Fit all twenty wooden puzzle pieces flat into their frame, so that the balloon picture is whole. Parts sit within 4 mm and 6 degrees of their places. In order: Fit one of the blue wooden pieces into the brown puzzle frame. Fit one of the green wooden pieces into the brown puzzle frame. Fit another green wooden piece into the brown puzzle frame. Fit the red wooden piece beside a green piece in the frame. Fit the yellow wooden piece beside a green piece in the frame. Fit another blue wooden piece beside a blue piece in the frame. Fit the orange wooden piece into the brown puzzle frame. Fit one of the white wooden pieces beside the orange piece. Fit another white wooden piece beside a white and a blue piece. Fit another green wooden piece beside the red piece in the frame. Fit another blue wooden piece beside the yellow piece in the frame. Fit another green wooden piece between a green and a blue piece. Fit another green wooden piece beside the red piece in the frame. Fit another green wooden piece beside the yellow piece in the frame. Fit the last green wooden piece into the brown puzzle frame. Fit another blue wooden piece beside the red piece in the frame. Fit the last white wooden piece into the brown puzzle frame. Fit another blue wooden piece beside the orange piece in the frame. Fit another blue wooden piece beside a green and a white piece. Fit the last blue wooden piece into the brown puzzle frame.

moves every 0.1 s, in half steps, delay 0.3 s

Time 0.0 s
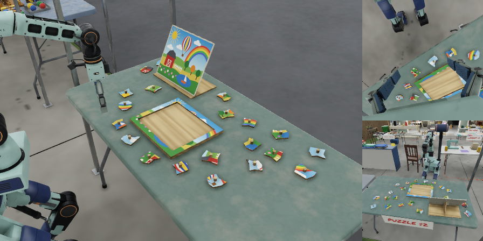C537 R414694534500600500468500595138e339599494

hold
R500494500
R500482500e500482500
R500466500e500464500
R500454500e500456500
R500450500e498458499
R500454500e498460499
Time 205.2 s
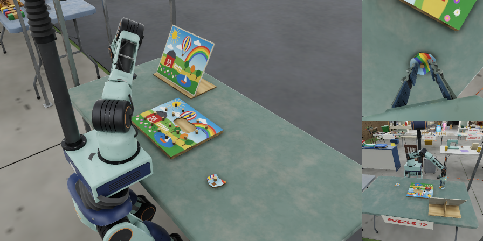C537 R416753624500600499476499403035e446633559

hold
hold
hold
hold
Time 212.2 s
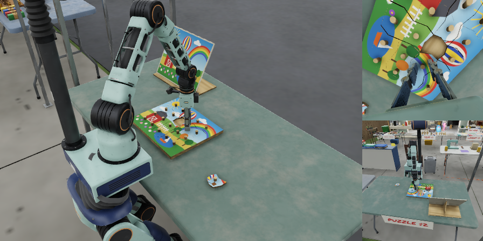C537 R498751570500600500509500600035e467606534

R512430499
R520450498
R528476498
R519494499
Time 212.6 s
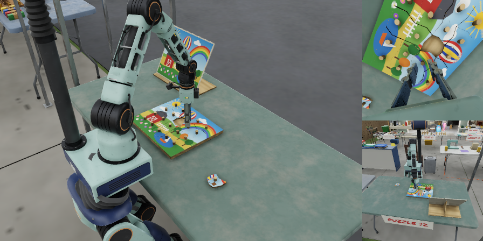C537 R499741570500600501509499600035e463600528

hold
R500500500
hold
hold
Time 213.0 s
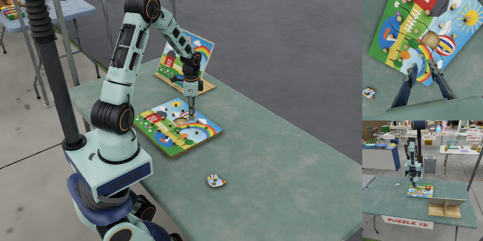C537 R503736570500600500508500600035e464599527

R500500497500498500500
R505500482500492500500
R509500464500484500500
R516500440500474500500
R523500418500466500500
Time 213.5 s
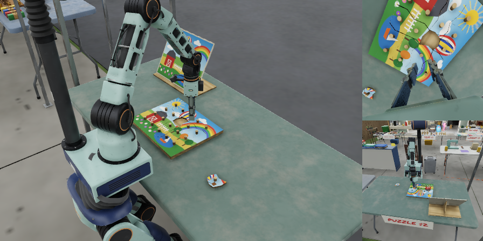C537 R503736569500600500507500600035e465598526

R529500395500456500500
R531500381500448500500
R534500374500446500500
R534500374498446501500
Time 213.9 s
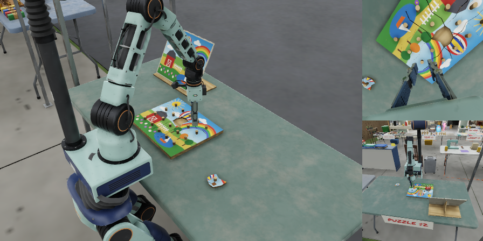C537 R507736554500600500486500599035e469594516

R534500371497446500500
R534500374497446500500
R534500374497446500500
R533500377498446501500
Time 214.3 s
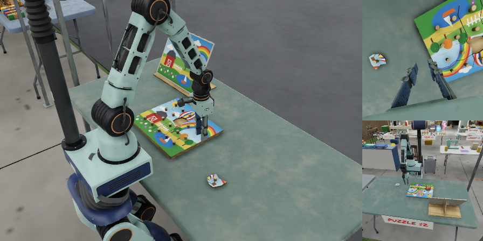C537 R513736527500600501448499585035e475590500

R530500389500452500500
R524502405499460498500
R516508433497470500500
R510514459497480500500
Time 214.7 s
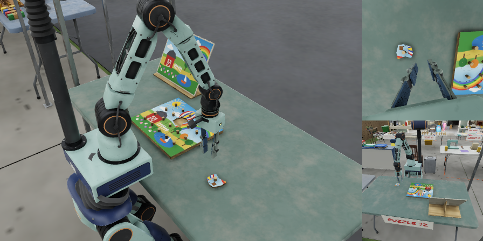C537 R520736500500600501418499558035e479589484

R506510481497490500500
hold
hold
R500500500500500500500
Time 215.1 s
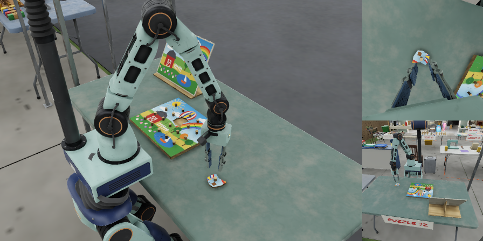C537 R523738487500600500409500540035e482590478

hold
hold
hold
R500518500
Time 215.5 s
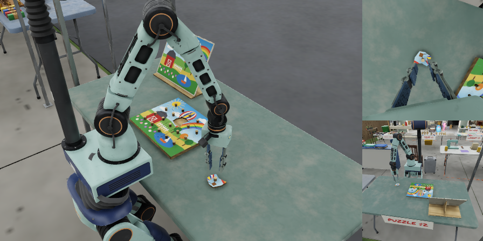C537 R523738487500600500408500540035e482590478

R500538500
R502552499
R502556499
R500550500
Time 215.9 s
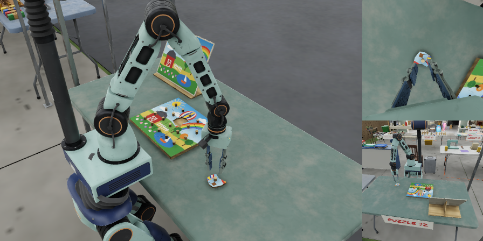C537 R523742487500600500408500540035e485592479

R500536500
R500518500
hold
hold
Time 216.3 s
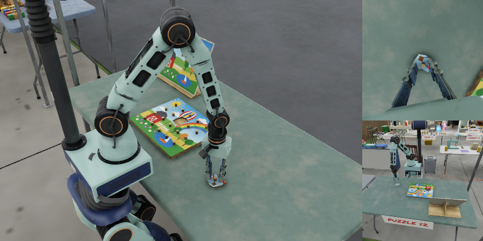C537 R523752487500600500408500540035e494599481

R500498500500500500466
R500500500
hold
hold
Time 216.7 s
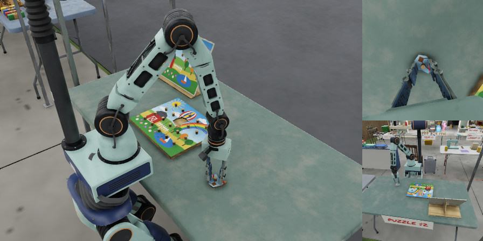C537 R523752487500600500408500540032e495599481

hold
hold
hold
hold
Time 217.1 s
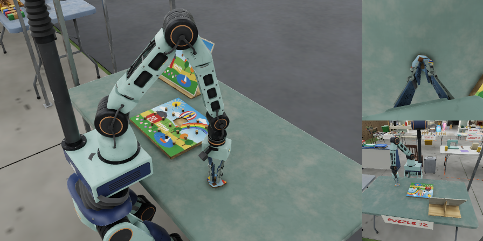C537 R523753487500600500408500540012e495599481

R498484501
R496466505500504500500
R490450524500516500500
R481446550500530500500
R470458582500540500500
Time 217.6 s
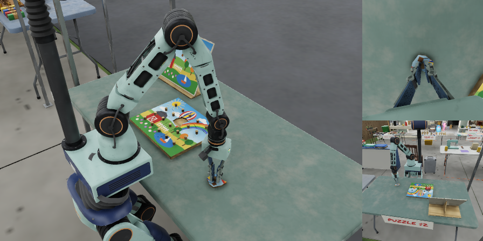C537 R523750487500600500409500540012e492597480

R460476606500546500500
R456492616501548502500
R454498620501550502500
R454500622501550502500
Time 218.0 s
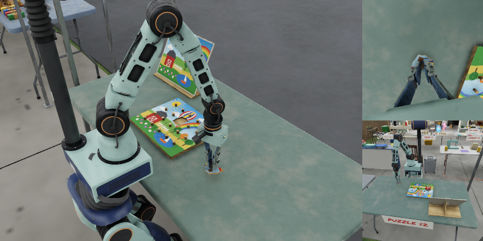C537 R518740500501600500421501561012e480591491

R454500622501550502500
R453500621502550499500
R453500621502550499500
R453500621503550500500
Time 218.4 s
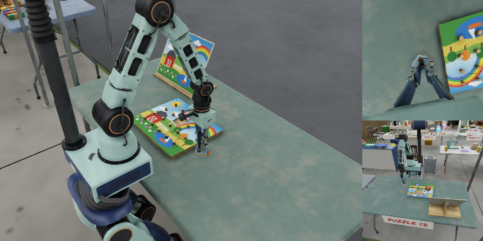C537 R509740526500600499448501586012e473592507

R454500620501548502500
R454500620501548502500
R456500616500548500500
R460500603502544499500
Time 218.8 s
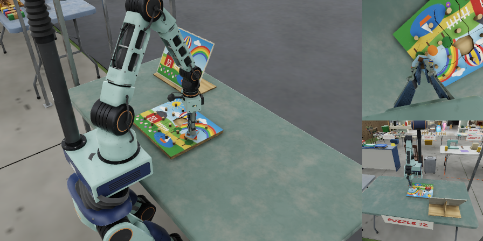C537 R500740552500600500483500599012e464596523

R466500587502536499500
R476506560503526500500
R486516536503518500500
R494528516
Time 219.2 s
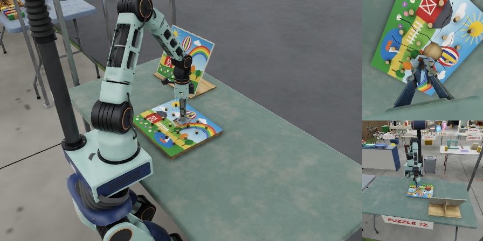C537 R491740576500600499517501599012e454602535

R498534504
R502526499500500500500
R502516499
hold
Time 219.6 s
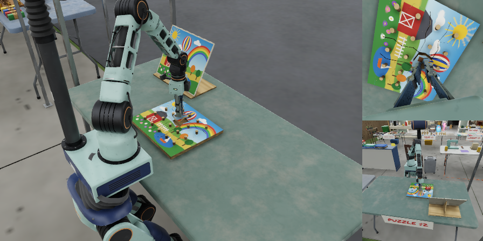C537 R488744583500600500528500596012e454607540

hold
hold
hold
hold
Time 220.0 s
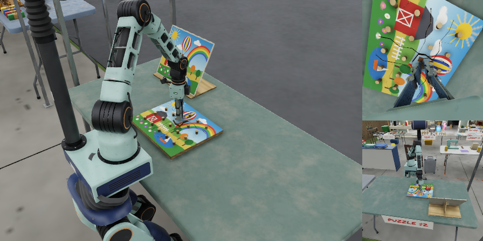C537 R489747583500600500528500596012e455608541

R500502500
R500504500
R498506501
R500508500
R500508500
R500506500
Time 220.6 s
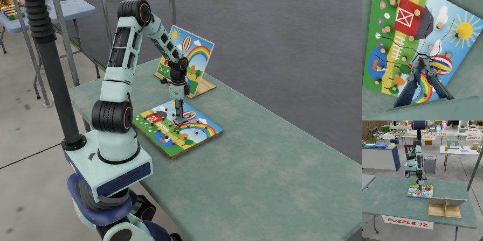C537 R489748583500600500528500596012e455609541

R500506500
R500506500
R500506500
hold
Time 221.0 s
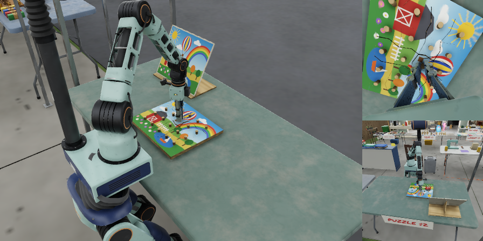C537 R489750583500600500528500596012e455609542

hold
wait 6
R500500500500500500522
hold
hold
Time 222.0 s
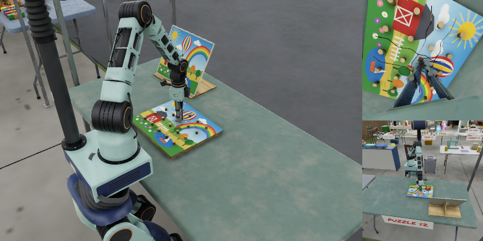C537 R489750583500600500528500596012e455610542

hold
hold
hold
R500494500
